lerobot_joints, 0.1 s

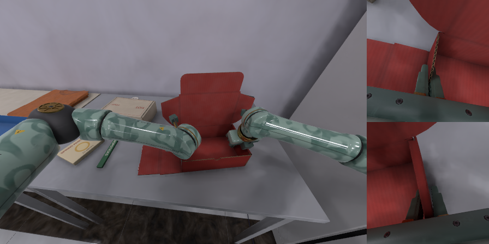R joints 86 50 -79 112 88 -100 86, 561 -229 19, 37 -4 -93, 11 -99 9, 16. L joints 103 12 -103 106 81 -106 140, 551 16 34, 61 8 -79, 13 -99 0, 2. Torso joints 202. Base. Head 0 40. Camera 209 1 445, 77 0 -64, 0 -100 0
{"right_j1.pos": 85.6, "right_j2.pos": 49.6, "right_j3.pos": -78.8, "right_j4.pos": 112.2, "right_j5.pos": 88.1, "right_j6.pos": -100.1, "right_j7.pos": 86.1, "right_grip.pos": 15, "left_j1.pos": 103.0, "left_j2.pos": 12.4, "left_j3.pos": -103.3, "left_j4.pos": 106.2, "left_j5.pos": 81.0, "left_j6.pos": -105.6, "left_j7.pos": 140.5, "left_grip.pos": 2, "t1.pos": 201.8, "forward.pos": 0.0, "left.pos": 0.0, "turn_left.pos": 0.0, "pan.pos": -0.1, "tilt.pos": 40.2}

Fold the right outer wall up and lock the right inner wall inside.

{"right_j1.pos": 83.7, "right_j2.pos": 49.7, "right_j3.pos": -79.1, "right_j4.pos": 111.8, "right_j5.pos": 84.4, "right_j6.pos": -97.8, "right_j7.pos": 84.8, "right_grip.pos": 13, "left_j1.pos": 102.1, "left_j2.pos": 12.5, "left_j3.pos": -103.3, "left_j4.pos": 105.5, "left_j5.pos": 80.3, "left_j6.pos": -104.3, "left_j7.pos": 139.3, "left_grip.pos": 0, "t1.pos": 199.8, "forward.pos": 0.0, "left.pos": 0.0, "turn_left.pos": 0.0, "pan.pos": -0.1, "tilt.pos": 40.2}
